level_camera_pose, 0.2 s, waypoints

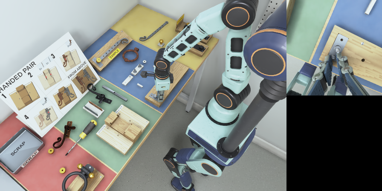R 79 1002 655, 0 100 0, -10 0 100, 13. Base. Camera 1045, 0 83 55, 100 1 0
R520750414500600500490500600013 B500500500

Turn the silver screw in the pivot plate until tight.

R520750414500600500485500599000
